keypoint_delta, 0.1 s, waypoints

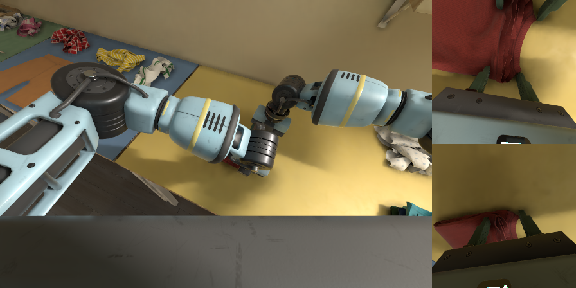R 160 498 337, -16 99 -5, 87 12 -48, 62. L 97 498 229, 3 96 28, 87 11 -48, 58. Base. Head 0 58. Camera 516, 0 85 53, 100 0 0

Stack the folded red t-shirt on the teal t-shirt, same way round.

R500501499504500499492500505 L501502499494499504502498500 B500500500 E499498
